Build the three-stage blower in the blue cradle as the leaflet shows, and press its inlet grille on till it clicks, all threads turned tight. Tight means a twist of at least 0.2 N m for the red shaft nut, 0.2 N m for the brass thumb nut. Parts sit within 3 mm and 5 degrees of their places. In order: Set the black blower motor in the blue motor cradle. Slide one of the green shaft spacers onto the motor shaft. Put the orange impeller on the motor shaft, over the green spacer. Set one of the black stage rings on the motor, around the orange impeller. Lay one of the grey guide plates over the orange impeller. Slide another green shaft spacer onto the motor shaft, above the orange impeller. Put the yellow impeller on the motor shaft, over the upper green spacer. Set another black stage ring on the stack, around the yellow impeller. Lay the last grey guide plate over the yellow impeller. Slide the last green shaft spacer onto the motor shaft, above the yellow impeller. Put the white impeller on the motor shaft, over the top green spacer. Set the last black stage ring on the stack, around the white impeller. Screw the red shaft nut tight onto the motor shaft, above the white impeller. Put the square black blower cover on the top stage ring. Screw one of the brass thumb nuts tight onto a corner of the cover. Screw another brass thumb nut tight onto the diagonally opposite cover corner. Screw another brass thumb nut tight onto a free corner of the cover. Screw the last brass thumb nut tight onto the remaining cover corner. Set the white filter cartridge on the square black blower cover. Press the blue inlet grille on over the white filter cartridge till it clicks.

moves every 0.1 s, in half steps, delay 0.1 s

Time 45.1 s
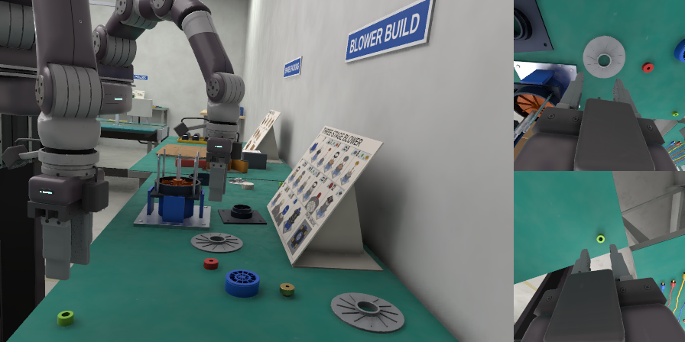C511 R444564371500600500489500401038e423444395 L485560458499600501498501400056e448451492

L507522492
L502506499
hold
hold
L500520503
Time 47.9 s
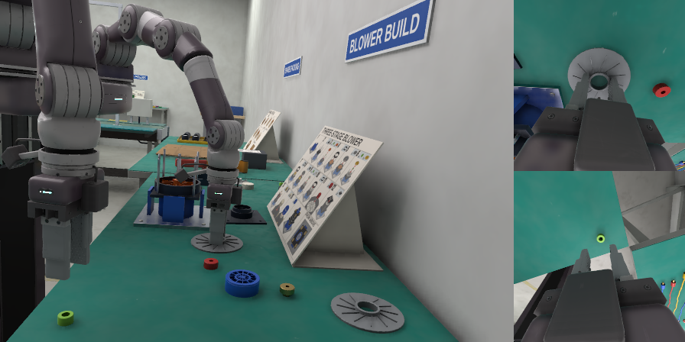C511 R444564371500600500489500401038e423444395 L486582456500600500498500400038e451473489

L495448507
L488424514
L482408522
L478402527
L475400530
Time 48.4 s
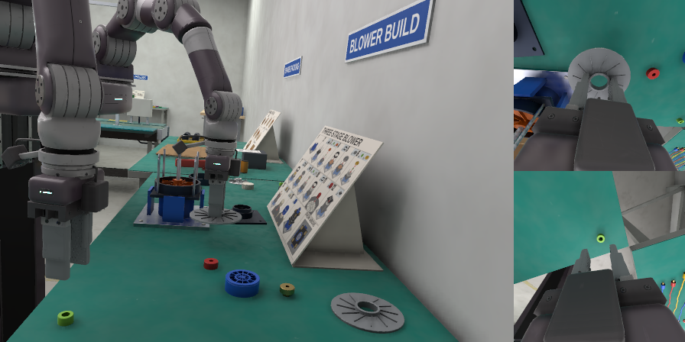C511 R443564371500600500489500401038e423444395 L484565460501600499498499400038e449458491

L475398533
L473402534
L467408539
L460420549e458434543
L450442563e456442548
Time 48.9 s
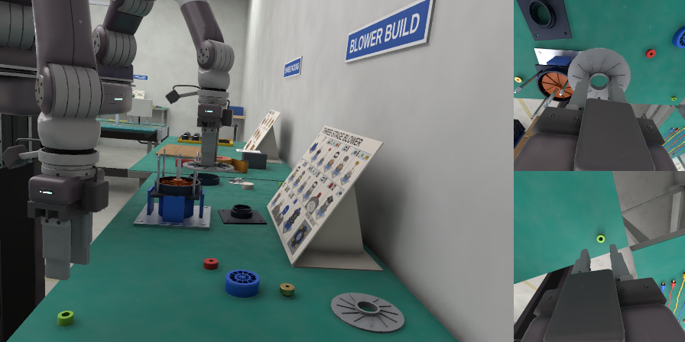C511 R444564371500600500489500401038e423444395 L477540469501600499498499400038e441433499

L440464576e456448548
L436482581e462456543
L438496577e469468538
L450502563e477478529
L464506544e486488518
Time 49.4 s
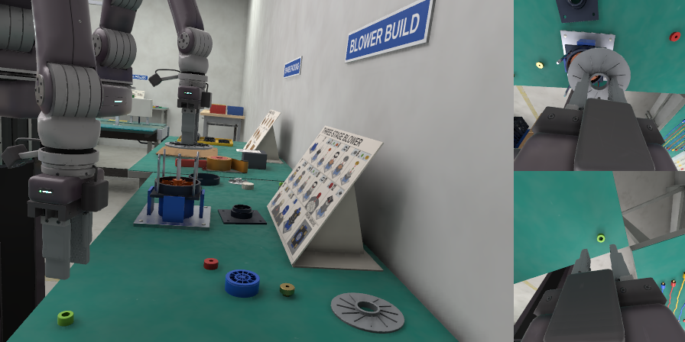C511 R443564371500600500489500401038e423445396 L461533487500600499498499400038e430419512

L479504525e493496508
Le498498501
L498498504
hold
hold
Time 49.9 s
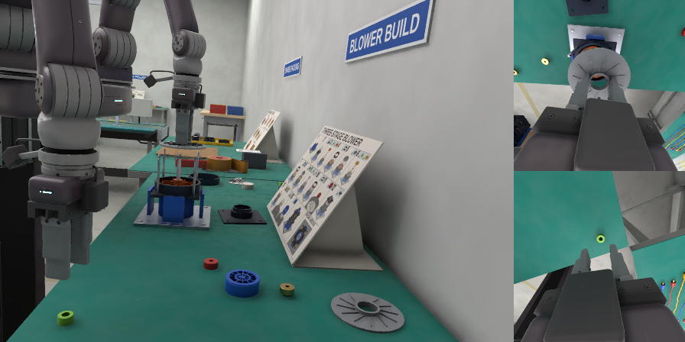C511 R444564371500600500489500401038e423445396 L458534492500600500498500400038e428417515

hold
R498518501 L490504513
R497542500 L483510521
R496556498 L485514520
R498556497 L490518513
R499548498 L496524508
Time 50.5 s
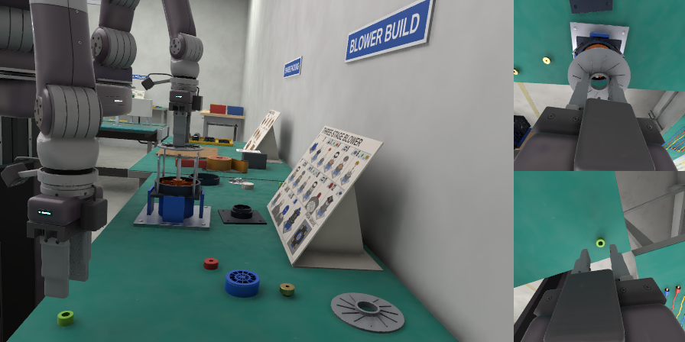C511 R443572370500600500489500401038e424452394 L456536495500600499498499400038e428418516

R498538501 L498528504
R498522501 L498536504
R497510502499500498462 L497548502
R498502501 L498560501
R500500503500500500500 L498564501
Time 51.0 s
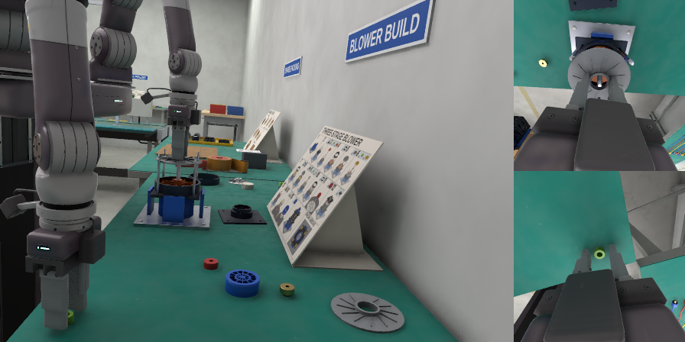C511 R443581370500600500489500401021e425460392 L455546495500600500498500400038e433424512

L500550503
L500534503
L498514501
hold
hold
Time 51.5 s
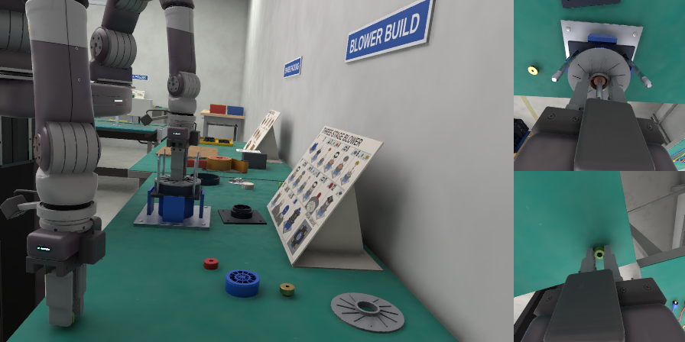C511 R443581370500600500489500401019e425460392 L455558495500600500498500400038e439433508

hold
L500500503500500500512
hold
hold
L498500501
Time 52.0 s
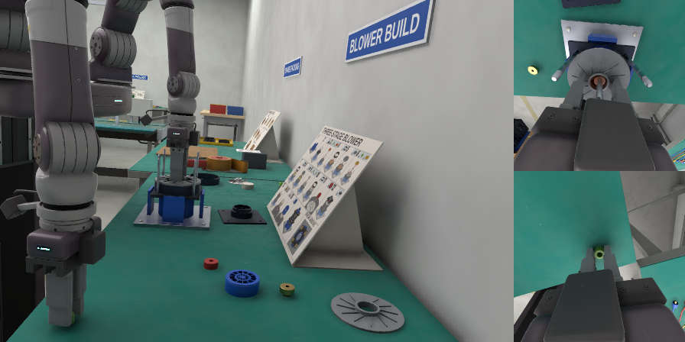C511 R443581370500600500489500401019e425460392 L455558495500600500498500400050e439433508

R498494504 L498496501
R499476508 L498474501
R499456518 L498446501
R500448546 L497420505
R504452573 L497406505
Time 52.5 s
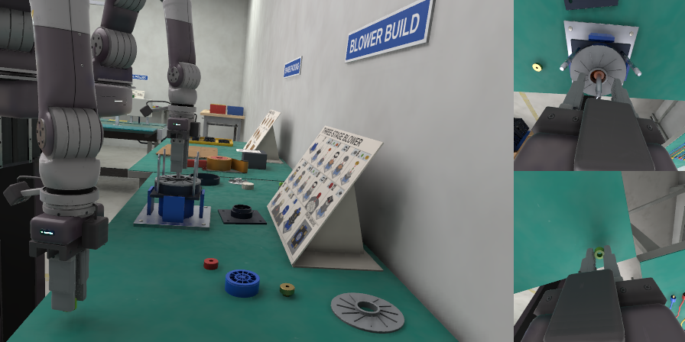C511 R443576373500600500489500401019e425455393 L455550495500600500498500400050e436429510

R508456591 L499414511
R507460599 L499438524500498500490
R507462602 L500472551501496502500
R507462602 L501498576501494502500
R508462603 L500516594500492500500
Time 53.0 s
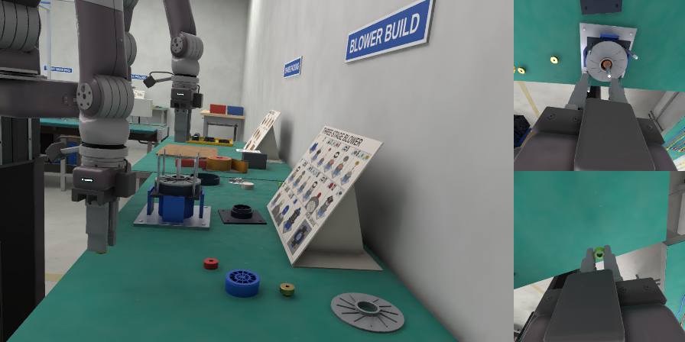C511 R446565397500600499489499401019e430441408 L455534503500600499500499400040e427416520

R507460602 L501526604502492499500
R507462602 L499530608503492500500
R507462602 L499530608503492500500
R507462602 L499530608502492499500
R505462600 L498530606502492499500
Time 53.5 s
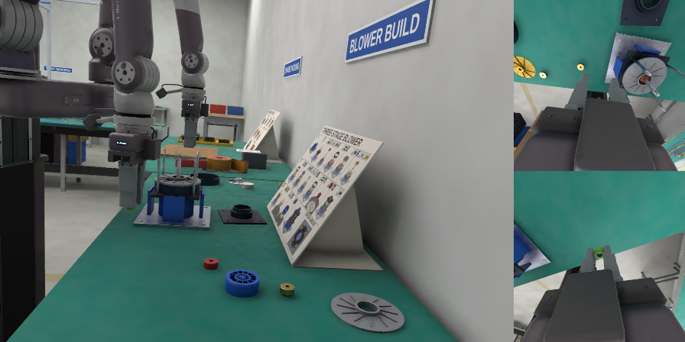C511 R449554425500600499489499401019e432430429 L456542530500600499507499400040e433418533

R505462600 L490530607503490498500
R508462601 L481530605504490499500
R510462599 L468532602503492500500
R508462601 L457534600503492500500
R507462602 L448534595504492499500
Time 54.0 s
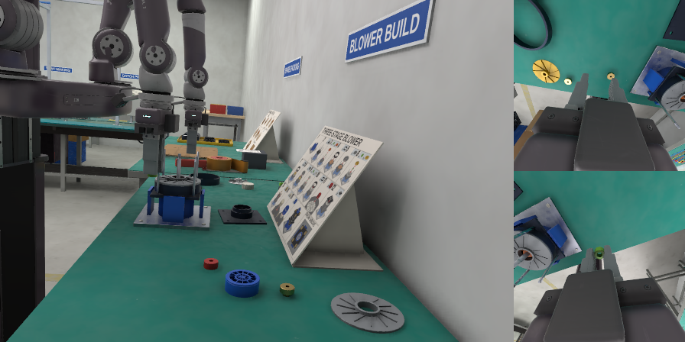C511 R452544452500600499489499401019e428422450 L452550558500600498515498401040e437424552

R508462601e486488531 L439534587503492500500e476530575
R508466601e491492530 L435534585502490499500e457534572
R507472602500500500500e492496529 L436530584502490499500e444534565
R508478603 L436530584500492500500
R508484601 L439528581500492500500
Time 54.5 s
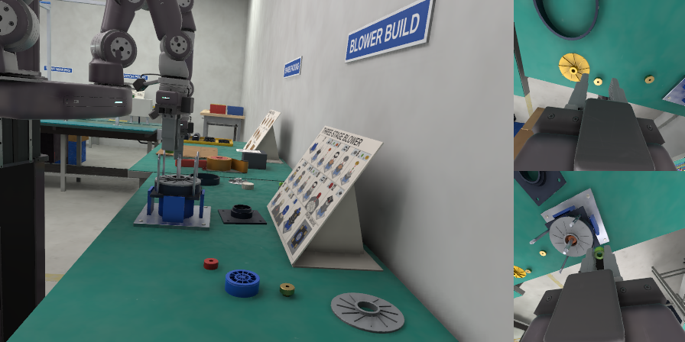C511 R454535479500600499489499401019e422418466 L436560581500600500523500403040e431432572

R507490583 L451522567
R505494557e502506522 L467514549502496499500e447522507
R502496529 L483504526
hold
hold
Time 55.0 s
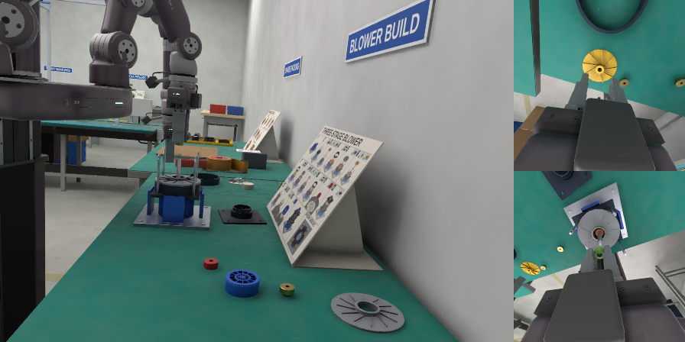C511 R456534495500600499489499401019e421419475 L427565594500600500527500404040e421438583

hold
hold
hold
R500500497 L498498497
R499500496
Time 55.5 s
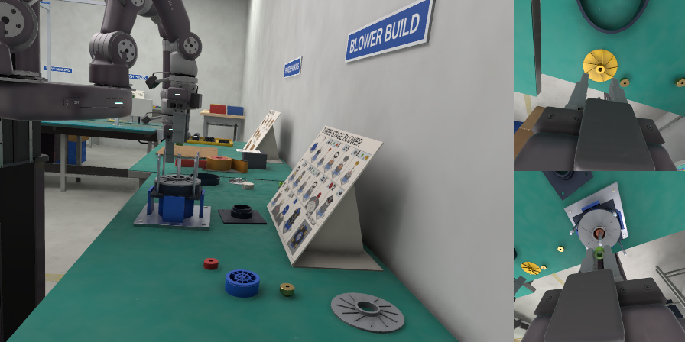C511 R456534495500600500489500401019e421419475 L427565594500600500527500404040e420438583

hold
hold
hold
R500512497 L499520498
R502524496 L498542497e517536528
R500526497502500499500 L498552497
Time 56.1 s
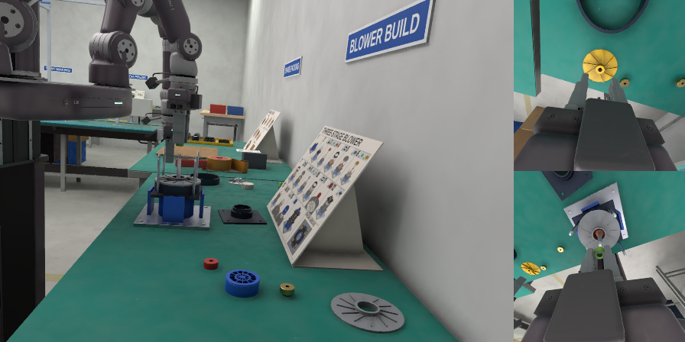C511 R456535495500600500489500401019e422420476 L427567594500600500527500404040e421440584

R499524498 L499556498
R499524498503500500500 L498548497
R499524498 L498536497
R498532497 L499522498
R496542498 L498510497500500500460
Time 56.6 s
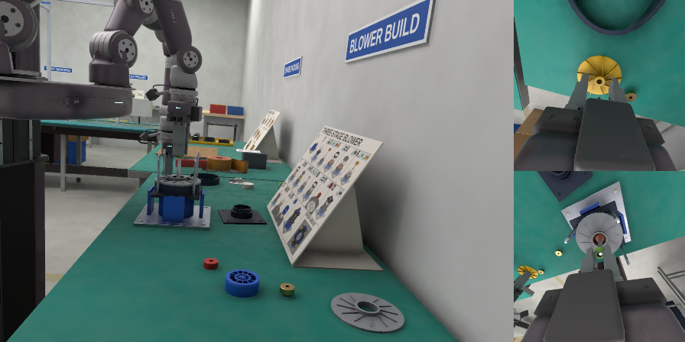C511 R456542495499600501489501401019e426425477 L427580594500600500527500404040e424453590

R497550500 L499502498
R497548500
R497538500
R499524498
R497510500
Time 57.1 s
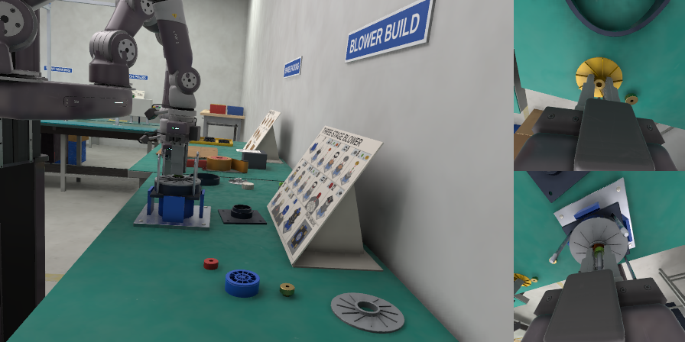C511 R456554495499600501489501401019e431434480 L427582593500600500527500404020e425454590

hold
hold
hold
R497498500500500500513
hold
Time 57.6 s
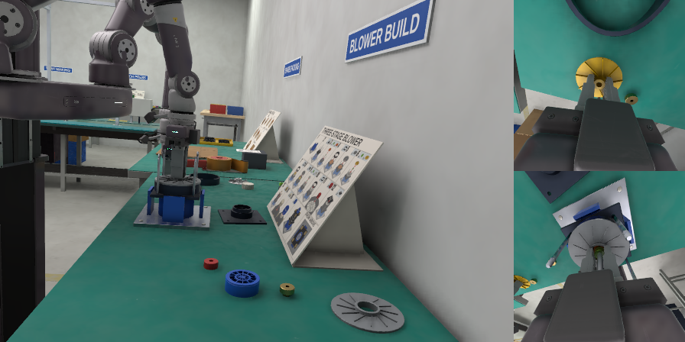C511 R456556495500600501489501401019e432435481 L427582593500600500527500404020e425454590

hold
hold
R499494496 L499494498
R499474496 L501476494
R499448498e489484493 L504454486e508458491
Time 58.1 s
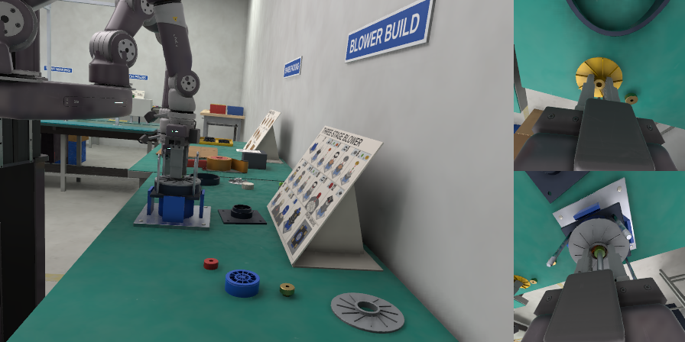C511 R456555495500600501489501401032e432434481 L427581593500600500527500404020e425454590

R499420498499500498500e462446481 L518442468500502500500e523444477
R498408497499500498524e472464487 L532440447500504500500e532442454
R496424485 L541440432
R495448468 L546440426499504498500
R494480441 L547442424497506500500
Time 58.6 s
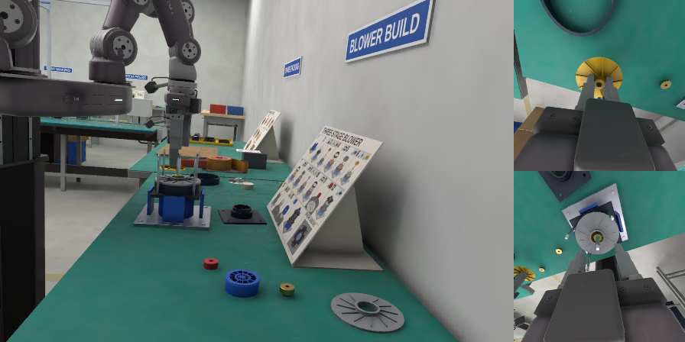C511 R456535493501600500489500401056e423421475 L434566581500600501525501403020e431440580

R493502417 L546442426497506500500
R490514401498502501500 L543444425
R488516392 L544442424500504500500
R488518392 L546440426500506500500
R487518390 L543438422500506500500
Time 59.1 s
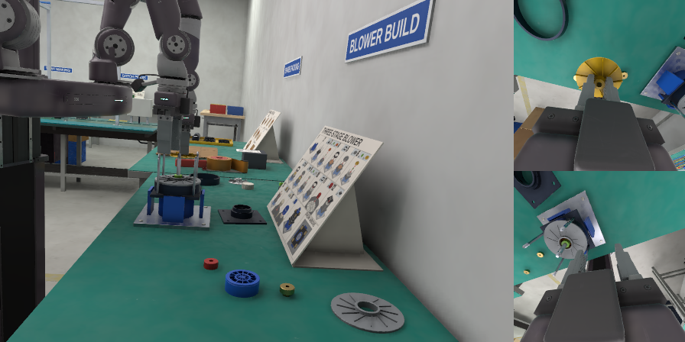C511 R454537469500600500489500401056e423417463 L447551562500600500521500402020e436425559

R489518389 L531440414498506501500
R490518391499502498500 L519444411497506500500
R489518389 L511452404497506500500
R487518390 L506464401
R490520391498502501500e502508460 L504480395496504501500e501486446
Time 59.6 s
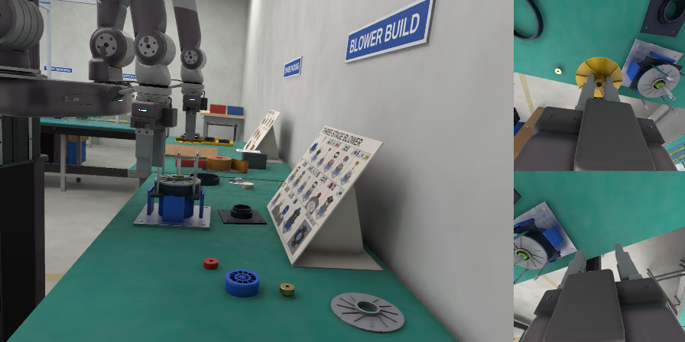C511 R451542439500600501488501401056e426419444 L454536539501600502516502401020e428414540

R491520392 L502490394496506501500
R490518391 L504496395496506501500
R489518389497502500500 L502496394496506501500
R490518391 L502496396497506500500
R490518391 L503496401497506500500
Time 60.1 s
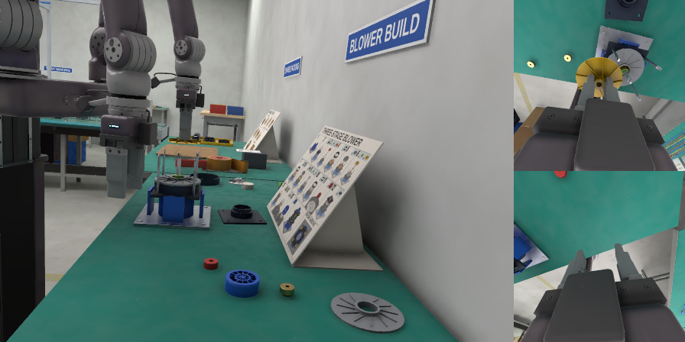C511 R448548410500600501486501401056e425425424 L455534511500600501511501401020e428413525

R490518391 L502498419
R492518389497502500500 L501498443498504501500
R491518392 L499498470
R492518399
R492512419 L498500501497500500500
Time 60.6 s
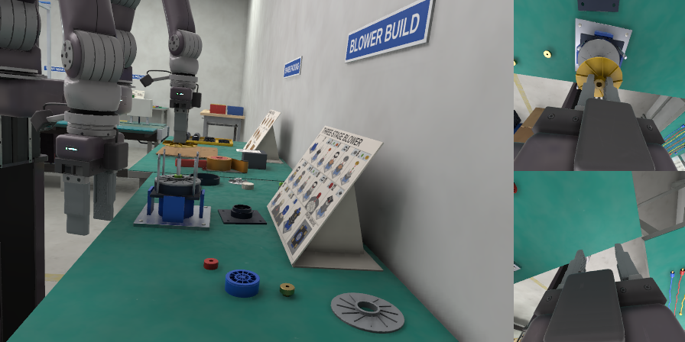C511 R446553381500600501486501401056e422434406 L455534495500600501508501400020e428415515

R493508442
R496504470
R500500490 L500498503
hold
hold
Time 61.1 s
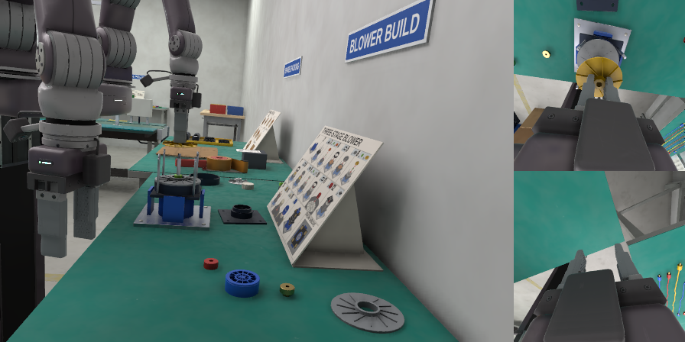C511 R445555370500600500486500401056e420439398 L456534495500600500508500400020e428415516

hold
hold
R498498504 L498498504
hold
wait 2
L498512504
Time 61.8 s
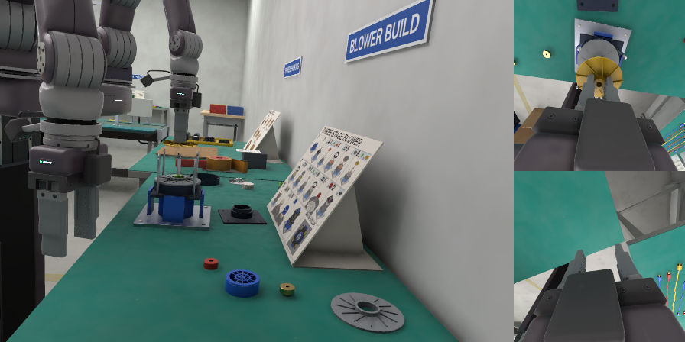C511 R445555370500600500485500401056e420439399 L456534495500600500508500400020e428415516

L498526504
L497530502501500502500
L498530501
L500528503
L498530504
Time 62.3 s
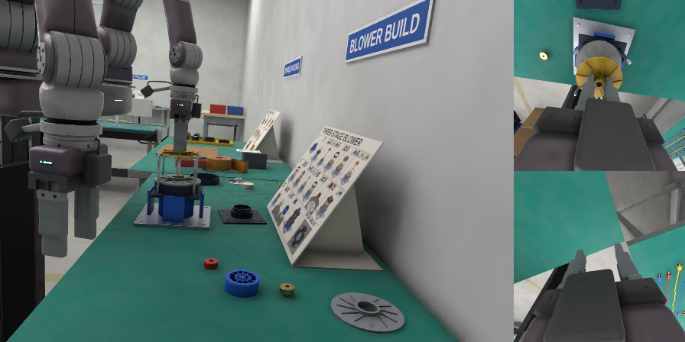C511 R445555370500600500485500401056e420439399 L455541495499600501508501400020e432420513

L497542502
L498552501
L500544503
L500530503
hold
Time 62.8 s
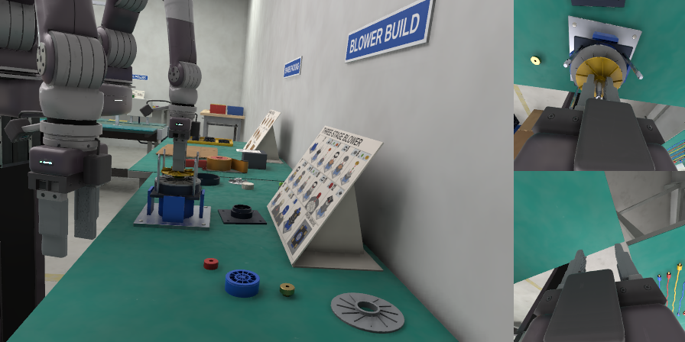C511 R445555370500600500485500401056e420439399 L455553495499600501508501400020e437428509

L498502501
hold
hold
L498500501500500500514
hold
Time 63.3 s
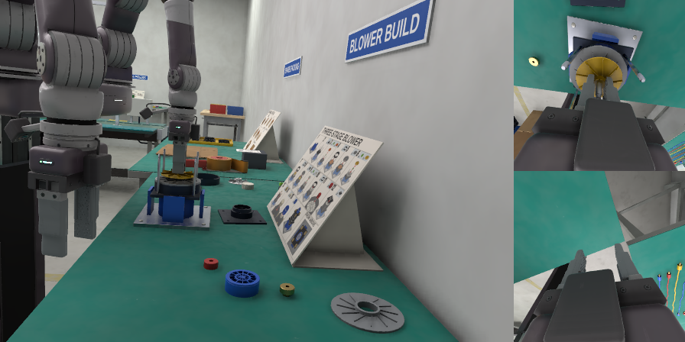C511 R445555370500600500485500401056e420439399 L455554495499600501508501400020e438429508

hold
hold
L498488504
L498464504
L498438501499500498500
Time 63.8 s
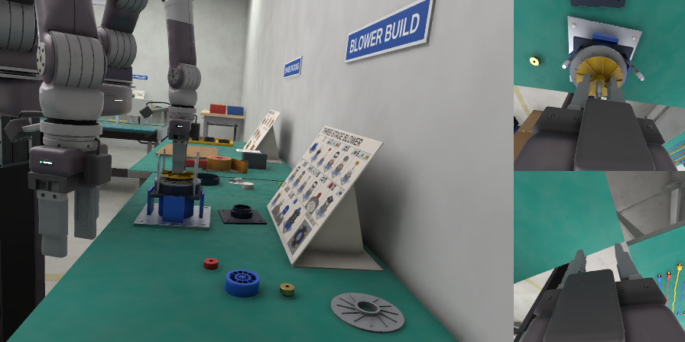C511 R445555370500600500485500401056e420439399 L455552495499600501508501400034e438429508

L498420501
L506424508500502500488
L521446519500504500500
L540474532501506502500
L563498544501510502500
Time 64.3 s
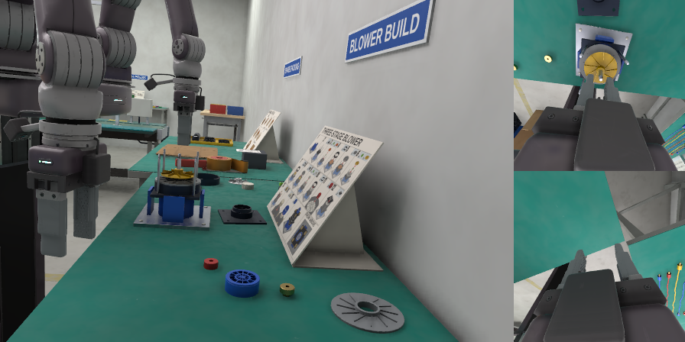C511 R444555370500600500485500401056e420439399 L459535497501600500506500400022e430417516

L577516552500514500500
L577530556500514500500
L576538557502514499500
L576542557500514497500
L575542556500514497500
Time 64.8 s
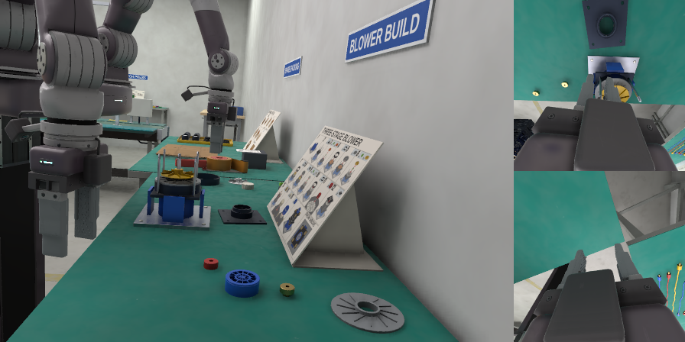C511 R445555370500600500486500401056e420439399 L479542511499600500493499400022e443423523

L573542554502514499500
L564538546502512499500
L550530537502508496500
L531518524502506496500
hold
